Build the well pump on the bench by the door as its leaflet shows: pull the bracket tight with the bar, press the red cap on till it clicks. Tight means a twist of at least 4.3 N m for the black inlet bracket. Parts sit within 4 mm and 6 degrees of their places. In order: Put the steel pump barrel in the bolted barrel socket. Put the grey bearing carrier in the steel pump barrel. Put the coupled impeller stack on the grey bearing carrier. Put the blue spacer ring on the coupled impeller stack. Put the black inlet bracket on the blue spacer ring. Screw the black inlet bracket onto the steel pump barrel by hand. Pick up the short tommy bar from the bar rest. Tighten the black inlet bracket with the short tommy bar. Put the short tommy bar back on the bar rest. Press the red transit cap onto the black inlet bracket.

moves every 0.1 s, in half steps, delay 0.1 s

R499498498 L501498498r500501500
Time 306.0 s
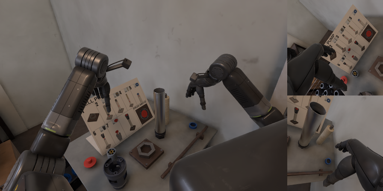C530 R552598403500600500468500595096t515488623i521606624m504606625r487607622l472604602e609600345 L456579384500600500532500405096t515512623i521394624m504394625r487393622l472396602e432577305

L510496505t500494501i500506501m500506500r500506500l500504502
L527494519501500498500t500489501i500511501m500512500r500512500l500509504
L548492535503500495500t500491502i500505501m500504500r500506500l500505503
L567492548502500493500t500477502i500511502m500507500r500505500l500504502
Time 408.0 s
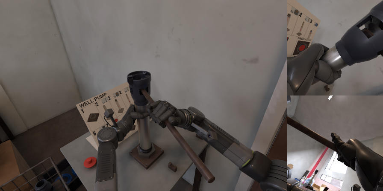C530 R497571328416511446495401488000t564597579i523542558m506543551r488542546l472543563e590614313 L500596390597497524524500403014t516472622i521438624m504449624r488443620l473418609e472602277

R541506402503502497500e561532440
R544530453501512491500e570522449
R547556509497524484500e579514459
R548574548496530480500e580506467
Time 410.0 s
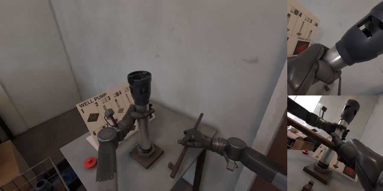C530 R528636372420557520450419530000t564596579i523542558m506543551r488542547l472543563e620621293 L500596390597497524524500403014t516472622i522438624m504449624r488443620l473418609e472602277

R518570566497532478500e478500517
R515576556498528480500e467502514
R511582543497520484500e455506512
R505574524499512490500e454506508
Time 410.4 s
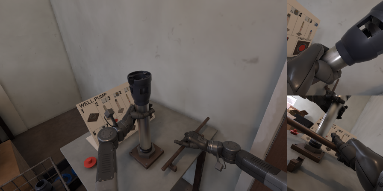C530 R532653385433567533447426543000t564596579i523542558m506543551r488542547l472543563e615622295 L500596390597497524524500403014t516472622i521438624m504449624r488443620l473418609e472602277

R502554508 Lm500505498r500502500
R499528498
hold
R501496498499500496500 Lt502467488r500504499
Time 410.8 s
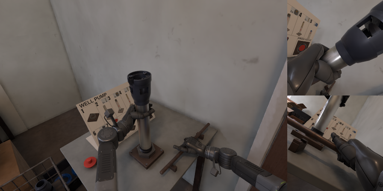C530 R532663388436568535447428545000t564596579i523542558m506543551r488542547l472543563e607623296 L500596390597497524524500403014t516472622i521438624m504449624r488442620l473418609e472602277

hold
hold
hold
R499498496 Lt501483496i500508498m500502499r500502499
R498504494499500496500 L497498497t500501500i500501500m500501500r501500500
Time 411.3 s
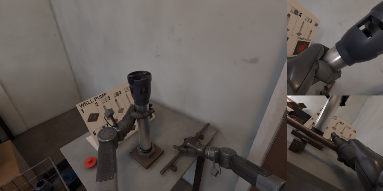C530 R533663388436569535447428545000t564596579i523542558m506543551r488542547l472543563e607623296 L500596390597497524524500403014t516472622i521438624m504449624r487443620l473418609e472602277

R498506494499498496500 Li500499500m500499500r500499500l500499500
R500506494 Lt500500499i500498500m500498500r500498500l500498500
R501506496499498498500 Lt500499500i500498500m500497500r499497500l500497500
R501508496 Lt499500500i500498500m500497500r500497500l500496500
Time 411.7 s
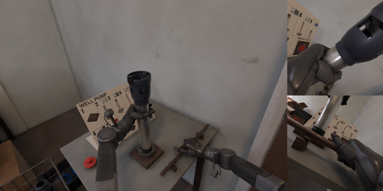C530 R532665387437570534446429545000t564596579i523542558m506543551r488542547l472543563e606623296 L500596390597497524524500403020t516477622i522436624m504448624r488441620l473417609e472602277

R499506498 Lt499508502i500490501m500489500r500490501l500493499
R499506496 L496496495t499517502i499481501m500476501r500485501l501492498
R499508498 L476496491t500523501i499474500m500474501r500480501l500489496e484496495
R501506498 L451496484t500520501i499479500m500475501r500478501l500487494e472494492
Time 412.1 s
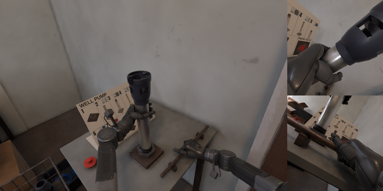C530 R532668387436570533446429545000t564596579i523542558m506543551r488542547l472543563e605623296 L499596390597497524524500403039t515484623i522425625m504435624r487431621l473408608e472602277

R501502498 L422498478t500517500i500484500m500477500r500482501l500491496e464490490
L408498474m500483500r500484499l500496498e459486489
L413496474t500504500i500498500r500489499l499498499
R501498498499500498500 L429496480t500498500
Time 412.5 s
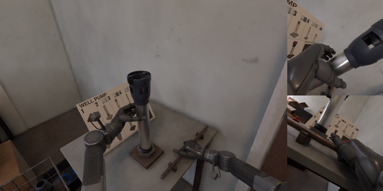C530 R532669387437570533446429545000t564596579i523542558m506543551r488542547l472543563e604623297 L486596386597497525525500403091t515508624i521400625m504404625r487407622l473396603e465601275

L459496488t500497500
R501498498 Ll500501500
Lt500499500l500502501
Ll500502501
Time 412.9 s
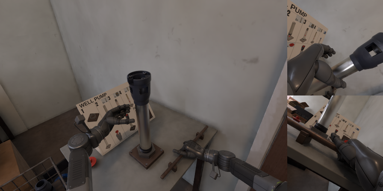C530 R532669387437570533445430545000t564596579i523542558m506543551r488542547l472543563e604622297 L477596384597497524524500403090t515506624i521401625m504401625r487400621l472396602e461599275

Ll500504502
R501500498502500501500i500500501m500500501r500499502l500500501 L497500497499500504500t500494500i500506500m500506500r500506500l500502502
R501502498i499503520m499499523r501498522l499505514 L488506495497498511500t500488500i500512500m500512500r500512500l500506503
Ri500523540m499515548r501512546l498516523 L475514495492494521500t500488500i500512500m500512500r500512500
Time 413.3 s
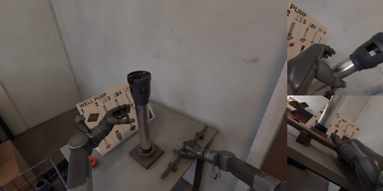C530 R532669387437570533445429545000t564596579i523542558m506543551r488541547l472543563e604622297 L477596384597498524524500403087t515504624i521403625m504402625r487401621l472399604e461599275

Ri501538541m499538555r499538553l498522523 L467522493488492529500t500488500i500512500m500512500r500512500l501504502
Ri502539526m500545538r498547538l498518513 L458526494486492536500t500488500i500513500m500512500r500512500l501506503
Ri501520508r498538516l498509505 L456530494486492536500t500496500i500502500m500501500r500506500l500511503
Ri500506501r498515503l499506502 L456528494485492538500t501483498i500508499m500504499r500505500l500515502
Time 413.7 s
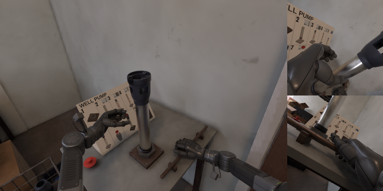C530 R532669386437570533445429545000t564596580i523574603m505573609r488571604l470563589e604622297 L471601383595517528529498404054t515488624i521420625m504418625r487418622l472405607e456597272

Rm500502500r500498499 L456532494485492538500t500499500i500503500m500504500r500503500l500498499
Rr500492499 L454530493485492538500t500498500m500505500r500503500l500497500
Rt501499500 L450536492485490538500t500499500i500501500m500500501r500502500l500502500
Rm500499500 L445536492485490538500t501481496i500509498m500503499l500512501
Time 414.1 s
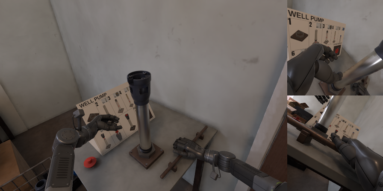C530 R532669386436570533446429545000t564596580i523580605m505585611r486580606l469568591e604622297 L460609382584546530536496407043t515482624i521425625m504423625r487423622l472411609e448592269

L441540491485492538500t500501500i501500500m500502500l500502500
R500486500 L437542492486492538500i500497501l500504500
R500460500t501499501 L434546491485492538500
R500428500500502500500 L432546489485492538500
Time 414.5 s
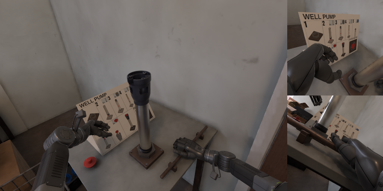C530 R532669387436570533445429545000t564596579i523580605m505584611r486579606l468568591e604622297 L449618381569566529542496409037t515478624i521426625m504425625r487424622l472418609e445589269

R501406498e570492502 L428550489485492540500t500501500
R501396498500500500500e578482516 L430550490487492540500
R501396498e580472530 L437548492485490538500
R500408500e567468534 L448542493485490538500
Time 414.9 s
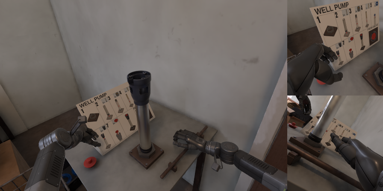C530 R532653387437570533445430545000t565595580i523580605m505584611r486579606l468568591e616621297 L434629379548584525547499412042t515482624i521425626m504425625r487424622l472422609e443586270

R500428500e554470534 L458538494485490540500
R499456498e532478524 L469532495485492538500
Re514490510 L482526495485492538500
R501490498 L490524495485492538500
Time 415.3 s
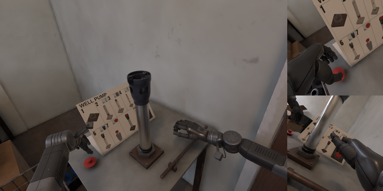C530 R532639387437570533445430545000t565595580i523580605m505584611r486579606l468568591e627615304 L424637378523596517552503415042t515482624i521425626m504425625r487424622l472422609e444584272

L496528495486492538500
L499534496488494531500
L499544498493496519500
L499540498
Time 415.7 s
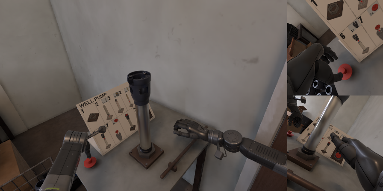C530 R532638387437570533445429545000t565595580i523580605m505584611r486579606l468568591e628615304 L421643377499600509555508417042t515482624i521425626m504425625r487424622l472422609e447585275

hold
R499498498 L501504498
hold
hold
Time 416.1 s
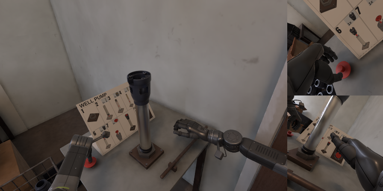C530 R532638387437570533445429545000t565595580i523580605m505584611r486579606l468568591e628615304 L421649377495600507556509417042t515482624i521425626m504425625r487424622l472422609e450586277

hold
hold
L499496498
L498496499
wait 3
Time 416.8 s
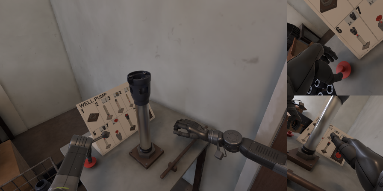C530 R532638387437570533445429545000t565595580i523580605m505584611r486579606l468568591e628615304 L421649377495600507556509417042t515482624i521425626m504425625r487424622l472422609e450586277

L502514499
L504530499499498502500
L504538499
L502532499
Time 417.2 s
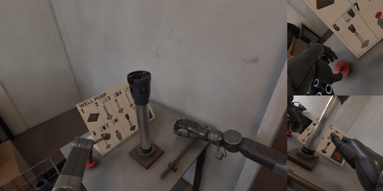C530 R532638387437570533445429545000t565595580i523580605m505584611r486579606l468568591e628615304 L421653377495600507556509418042t515482624i521425626m504425625r487424622l472422609e451586278

L499518498500500500500
hold
hold
hold
Lt500496500i500506500m500505500r500505500l500504500
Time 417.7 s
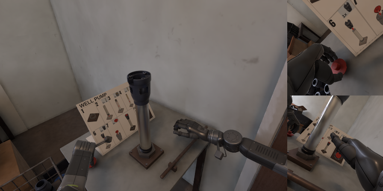C530 R532638387437570533445429545000t565595580i523580605m505584611r486579606l468568591e628615304 L421656377495600507556508418042t515482624i521425626m504425625r487424622l472422609e454587280

hold
Lt500496500i500506500m500505500r500505500l500504500
Lt500496500i500506500m500505500r500505500l500504500
Li500506500m500505500r500505500l500505500
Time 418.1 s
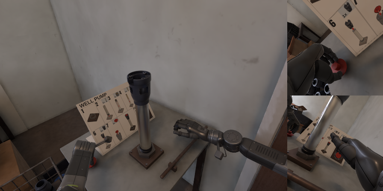C530 R532638387437570533445429545000t565595580i523580605m505584611r486579606l468568591e628615304 L421656377495600507556508418032t515478624i521431626m504430625r487429622l472426609e454587280

Lt500496500i500506500m500505500r500505500l500505500
Lt500496500i500506500m500505500r500505500l500505500
Lt500496500i500506500m500505500r500505500l500505500
Lt500496500i500506500m500505500r500505500l500506500
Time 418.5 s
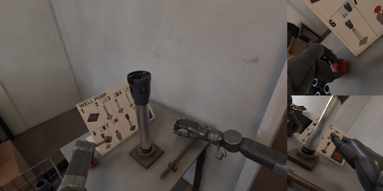C530 R532638387437570533445429545000t565595580i523580605m505584611r486579606l468568591e628615304 L421656377495600507556509418020t516473624i521439626m504437625r487436622l472433609e454587280

Lt499496500i500507499m500505500r500505500l500506500
Lt499500500i500502499m500505500r500505500l500506500
Lt501487496i500508497m500503498r500507500l500508500
Lt503471489i499514494m500505496
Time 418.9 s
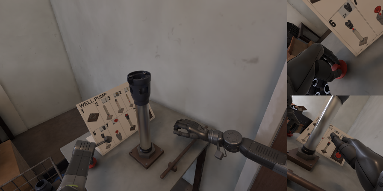C530 R532638387437570533446429545000t565595580i523580605m505584611r486579606l468568591e628615304 L421656377495600507556509418016t515473625i521443625m504441626r487442622l472440610e454587280

Lt505461482i499520491m501509495
L501486498m501511495
L501466498i500522490m501513494r500501500e475490487
L501436498t503473488i503519492m501511495
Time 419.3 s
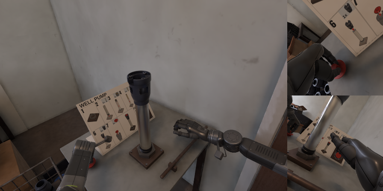C530 R532638387437570533446429545000t565595580i523580605m505584611r486579606l468568591e628615304 L421655377495600507556509418011t516467623i516443625m504439625r487447622l472445609e454587280

L505408496500502500500t502474489
L509390495t501479491i500512495m501510497r501504498l500502500
L513382494500504500500t503478490i501516493m500503500r501505498
L517382493499506498500t499508504i502498501m499494504r500501500
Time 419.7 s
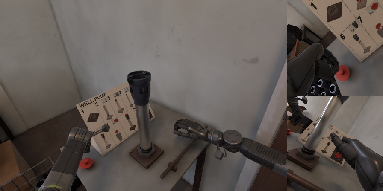C530 R532638387437570533445429545000t565595580i523580605m505584611r486579606l468568591e628615304 L422637376494600507556509417000t516456620i519448624m505449622r488450621l472446610e446583275

L513422494t499504504i502502501m500499503
Lm500500503
Lt499498501m500503501
L499498498500500500500t500499501i500499500m500498500r500495500l500497500
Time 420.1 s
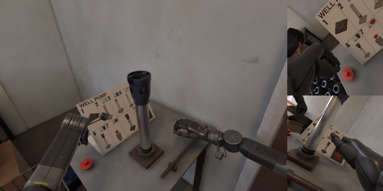C530 R532638387437570533446429545000t565595580i523580605m505584611r486579606l468568591e628615304 L424625376495600507554508416000t515461624i521448626m504448625r488450621l472447609e441579272

L497508497t500507500i500489501m500491500r500491500l500492500
L490526495500498500500t500512500i500487500m500487500r500487500l500487500
L481550493t500517500i500484500m500486500r500485500l501487500
L473566494502496499500t500516500i500485499m500485500r500483500l500483500
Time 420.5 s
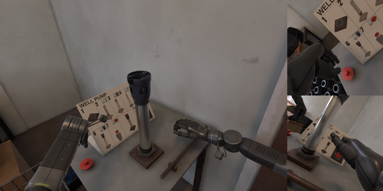C530 R532638387437570533446429545000t565595580i523580605m505584611r486579606l468568591e628615304 L423628375495600507554508416015t515468625i521438626m504438625r488439621l472437610e441580272

L471576494m500489500l500489500
L477578494m500493500l500492500
L486566496501498502500
L493550496
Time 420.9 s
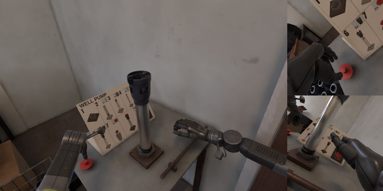C530 R532638387437570533445429545000t565595580i523580605m505584611r486579606l468568591e628615304 L418643375496600507556508417041t515481624i521425625m504425625r488424621l472423610e445584273

L499528498
L501512498
hold
hold
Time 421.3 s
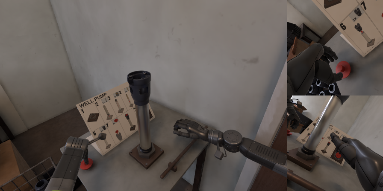C530 R532638387437570533445429545000t565595580i523580605m505584611r486579606l468568591e628615304 L417649374495600507556509418042t515482624i521425625m504425625r488424621l473422610e448586275

L499496498
L499502498
L500516500
L500528500
L500532500
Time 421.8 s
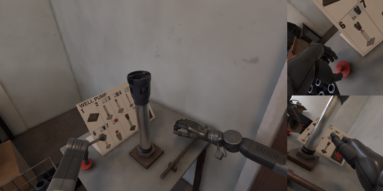C530 R532638387437570533445429545000t565595580i523580605m505584611r486579606l468568591e628615304 L417651375495600507556509418042t515482624i521425625m504425625r488424621l473422610e449586276

L500528500
hold
hold
hold
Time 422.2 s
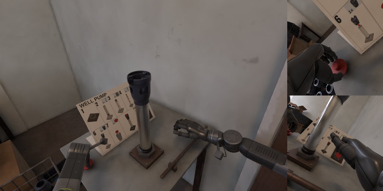C530 R532638387437570533446429545000t565595580i523580605m505584611r486579606l468568591e628615304 L417656375495600507556509418042t515482624i521425625m504425625r488424621l473422610e452587278

hold
Lt500498500i500501500m500501500l500499500
Lt500494500i500505500m500505500r500504500l500503500
L501498498
Lt500495500i500505500m500505500r500504500
Lt500496500i500505500m500505500r500504500l500503500
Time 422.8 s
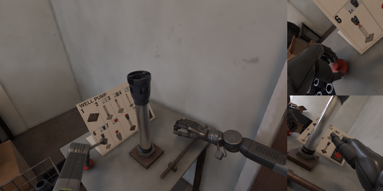C530 R532638387437570533445429545000t565595580i523580605m505584611r486579606l468568591e628615304 L417656375495600507556509418033t515477624i521429625m504428625r488427621l472424610e452587278

L499498498t500496500i500505500m500505500r500504500l500504500
Lt500496500i500505500m500505500r500504500
Lt500496500i500505500m500505500r500504500l500504500
Lt500496500i500505500m500505500r500504500l500505500
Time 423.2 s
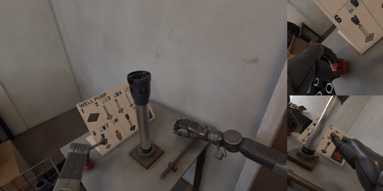C530 R532638387437570533445429545000t565595580i523580605m505584611r486579606l468568591e628615304 L417656375495600507556509418023t515472625i521435625m504434625r488432621l472428610e452587278

Lt500496500i500505500m500505500r500504500l500505500
Lt499500500i500505500m500503500r500504500l500506499
Lt500489497i500505498m500503499r500507500l500508499
Lt503472489i499513495m500507497r500507500l500507500
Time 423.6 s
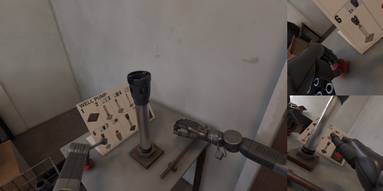C530 R532638387437570533445429545000t565595580i523580605m505584611r486579606l468568591e628615304 L417656375495600507556509418016t515470625i521439626m504439626r488437621l472435609e452587278

Lt505461481i499518492m500510495
Lt504469486i499516493m501509495
Lt503472488i499517493m501511495r500502500l500502500
Lm501512495
